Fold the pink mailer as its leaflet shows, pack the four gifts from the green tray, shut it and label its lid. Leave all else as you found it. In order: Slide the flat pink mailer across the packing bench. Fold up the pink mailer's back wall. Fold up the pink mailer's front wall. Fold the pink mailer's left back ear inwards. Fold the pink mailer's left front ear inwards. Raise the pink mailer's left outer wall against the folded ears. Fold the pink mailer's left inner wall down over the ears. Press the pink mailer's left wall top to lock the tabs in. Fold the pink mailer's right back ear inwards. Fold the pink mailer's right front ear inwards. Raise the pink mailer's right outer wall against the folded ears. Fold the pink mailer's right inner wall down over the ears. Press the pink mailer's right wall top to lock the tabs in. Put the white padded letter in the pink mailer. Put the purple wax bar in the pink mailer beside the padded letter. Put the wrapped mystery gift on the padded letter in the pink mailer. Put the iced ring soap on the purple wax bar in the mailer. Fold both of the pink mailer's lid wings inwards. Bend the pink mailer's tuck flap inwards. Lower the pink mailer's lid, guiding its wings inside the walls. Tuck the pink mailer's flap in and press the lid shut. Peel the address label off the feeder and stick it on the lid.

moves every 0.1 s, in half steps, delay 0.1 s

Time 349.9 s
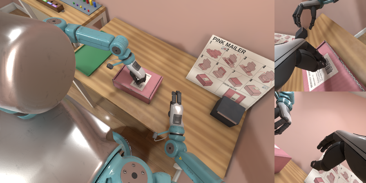C563 R548649317512547587506412547041t515519624i521575626m504575625e568604214 L505657347500600500413500549000t515457624i521448626m504451625e414605378

L430470563502486498500t501523501i501481501m499474503e416474517
L425482568502484498500t500522501i500485500m500481501
L423488568504484497500i500487499m500488499
L423488568504484499500
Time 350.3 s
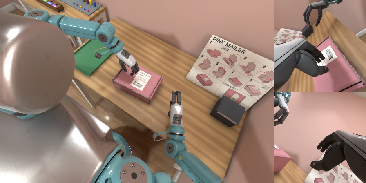C563 R548649317512547587506412547041t515519624i521575626m504575625e568604214 L490651360502600502408501539034t515478625i521431626m504428626e394601380

L423488568502484500500
L423488568502484498500
L423488568504484497500
L423488570504484497500
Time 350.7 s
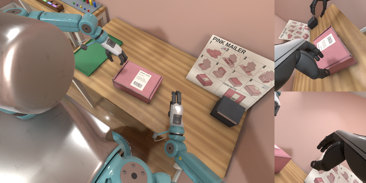C563 R548649317512547587506412547041t515519624i521575626m504575625e568604214 L473648374504600505404502528041t515481625i521425625m504425625e376598377

L423488570504484499500e430478476
L429488565502486500500
L455492539502492500500
L484500513
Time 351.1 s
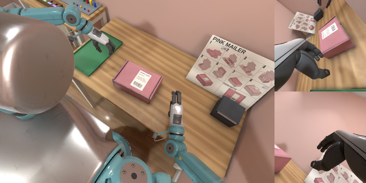C563 R548649317512547587506412547041t515519624i521575626m504575625e568604214 L458645388504600507402503518041t515481625i521425625m504425625e363595372

hold
L500500500
hold
hold
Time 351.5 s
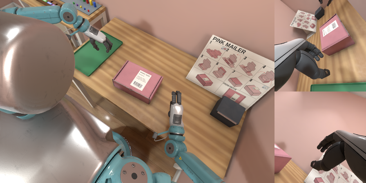C563 R548649317512547587506412547041t515519624i521575626m504575625e568604214 L457645389504600508402503517041t515481625i521425625m504425625e363595372

hold
hold
R498500500
hold
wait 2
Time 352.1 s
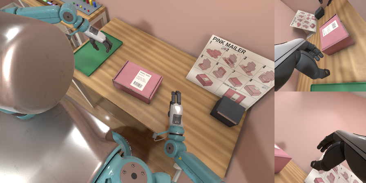C563 R547649317512547587506412547041t515519624i521575626m504575625e568604214 L457645389504600508402503517041t515481625i521425625m504425625e363595372

hold
hold
hold
hold
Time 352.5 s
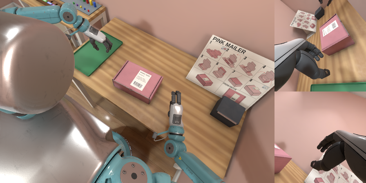C563 R547649317512547587506412547041t515519624i521575626m504575625e568604214 L457645389504600508402503517041t515481625i521425625m504425625e363595372

hold
hold
hold
hold
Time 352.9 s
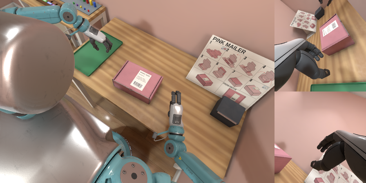C563 R547649317512547587506412547041t515519624i521575626m504575625e568604214 L457645389504600508402503517041t515481625i521425625m504425625e363595372

done
